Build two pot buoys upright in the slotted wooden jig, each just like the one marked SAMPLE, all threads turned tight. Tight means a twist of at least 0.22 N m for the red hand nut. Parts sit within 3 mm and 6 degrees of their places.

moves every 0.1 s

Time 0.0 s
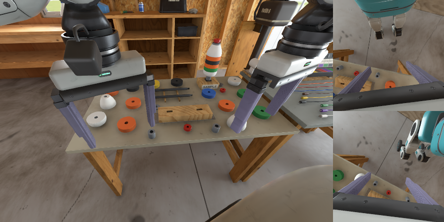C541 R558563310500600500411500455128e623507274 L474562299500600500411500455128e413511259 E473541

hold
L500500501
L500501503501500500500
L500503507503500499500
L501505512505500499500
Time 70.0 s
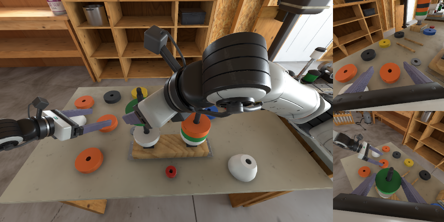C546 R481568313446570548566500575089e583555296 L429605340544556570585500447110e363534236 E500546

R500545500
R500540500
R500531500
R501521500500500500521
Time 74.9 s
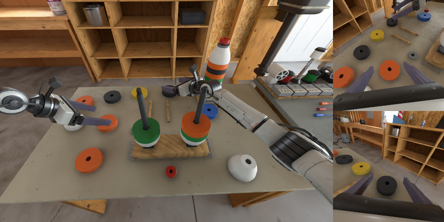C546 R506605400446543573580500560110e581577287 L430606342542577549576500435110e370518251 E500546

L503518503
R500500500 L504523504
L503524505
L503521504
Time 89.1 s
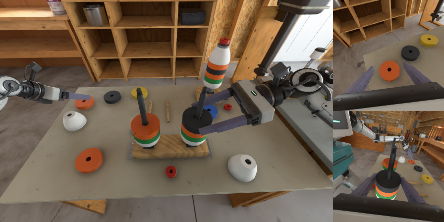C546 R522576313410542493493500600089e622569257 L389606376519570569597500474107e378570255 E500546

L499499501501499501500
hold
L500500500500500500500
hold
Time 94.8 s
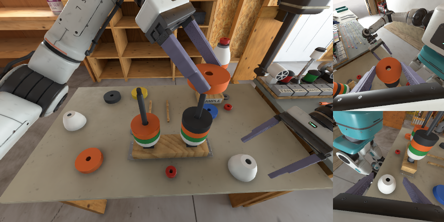C546 R569599293431570481473500596108e636549234 L525540312563570467453501412089e435541301 E500546

L500500500
hold
R500501500 L499501500
R499506500 L499506501
R498511499 L500512501
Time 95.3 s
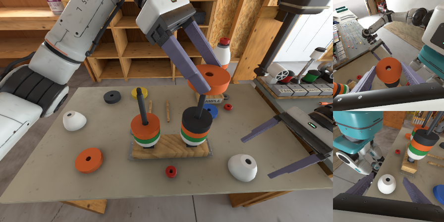C546 R569600293431570481473500596108e636549234 L525541312564570467453501412089e434542301 E500546

R498515499 L500516501
R497516500 L499517501
R497518500 L500518500
R497518499 L500521500
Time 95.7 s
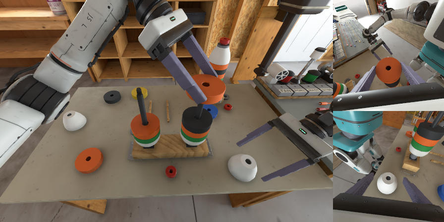C546 R568607293431570481473500596108e636552234 L525549312564570467453501412089e433547300 E500546

R497518499 L500527500
R497518499 L500534500
R497517499 L500536500
R498514499 L500533500
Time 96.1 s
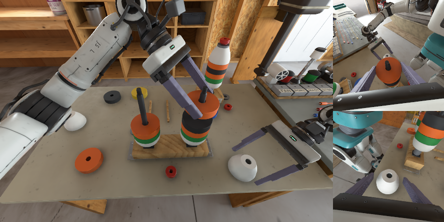C546 R566615292431570481473500596108e635555235 L525562312564570467453501412089e430555298 E500546

R498512500 L500525500
R498510500 L499517500
L500509500
R500501500 L500503500
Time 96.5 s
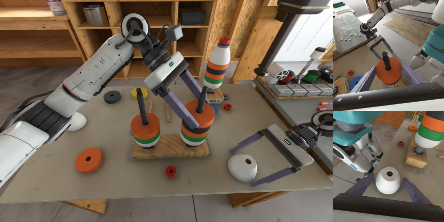C546 R566619292431570481473500596108e634557235 L525571312564570467453501412089e428560296 E500546

hold
R500500500500500500469 L500500500500500500522
R500501500
hold
hold
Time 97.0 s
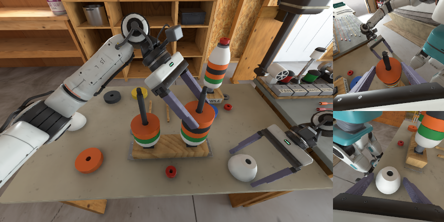C546 R566619292431570481473500596097e634558235 L525571312564570467453501412103e428560297 E500546

hold
hold
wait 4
R500487500 L492492504
R499474500 L483483510500500500460
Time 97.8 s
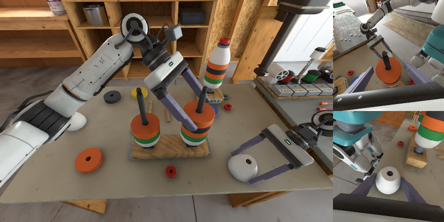C546 R566617292431569481473500596089e634556235 L524569312564570467453500412111e428559297 E500546

R497461501 L474481519500498500460
R494453503 L468486527500496500460
R490449505e501490507 L467501534500494500464
R486448506 L469515539500492500500
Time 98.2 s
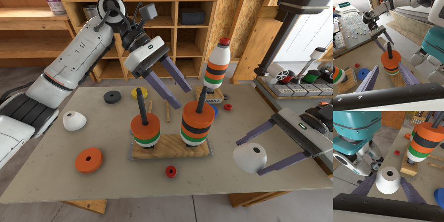C546 R563598294431570481473500596089e636551236 L511564324566569470458501409067e422555297 E500546

R483449507 L470524541499491501500
R482449507 L470526540500490501500
R482449508 L467529535500489500500
R481449508 L464531528501488500500e480517488
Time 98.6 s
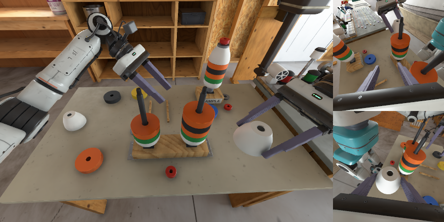C546 R556576297431570481473500596089e633554246 L497576340569569479472500404067e416557294 E500546

R481449508 L461533517501487500500
R482449508 L460535507500486500500
R481449508 L460535496500487500500
R479450509 L462535488500487500500
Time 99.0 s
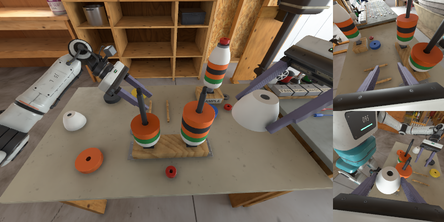C546 R548553300431570481473500596089e626552263 L480591344572569494491500400067e401567283 E500546

R472457512500503500500 L464533481500488500500
R465468516500507500500 L467529478500489500500
R459484520500510501500 L473523480500491500500
R457498521501511501500 L480517484499494500500
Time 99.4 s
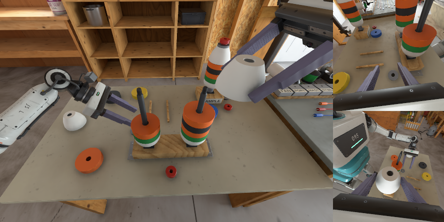C546 R533539307430570486482501598089e616546278 L466603336572569507509501400067e386574265 E500546

R464504518501510501500 L490509492499497500500
R474504513501508501500 L497503498
R487502507
R496501503
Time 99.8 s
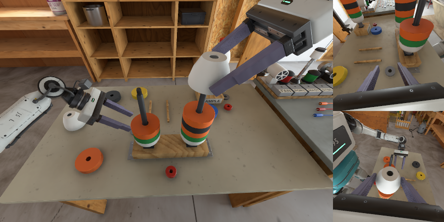C546 R521540312429570495492500600089e611545282 L463606333572569508511500401067e383574261 E500546

hold
hold
R501506500 L502506500
R501513500 L503512500
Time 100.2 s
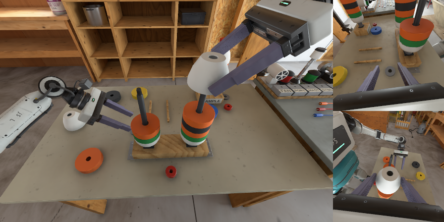C546 R521542313429570495492500600089e611546282 L463607333571569508511500401067e384574261 E500546

R501517500 L504514500
R501518500 L504514500
R501521499 L504515500
R500524500 L504516500
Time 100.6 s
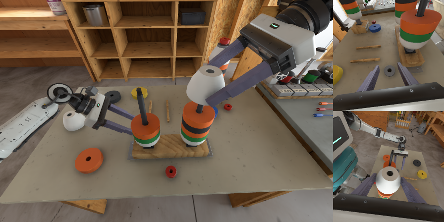C546 R521550313428570495492500600089e614551278 L465613333572569508511500401067e385577261 E500546

R500529500 L503514500
R500532500 L503512500
R500527500 L503511500
R501519500 L502509500
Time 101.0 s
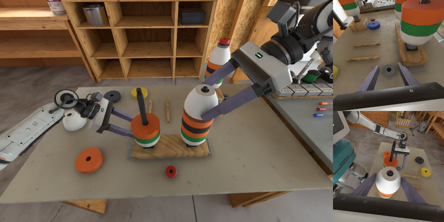C546 R521562313428570495492500600089e616557274 L467619333572569508511500401067e386579261 E500546

R500509500 L501505500
R500503500
R500500500
R500500500500501500521 L500500501500500500468
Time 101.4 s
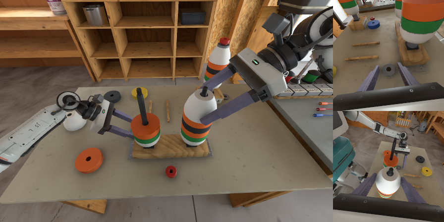C546 R521565313428570495492500600089e616558273 L467620333572569508511500401067e387579260 E500546

hold
L500500500
hold
hold
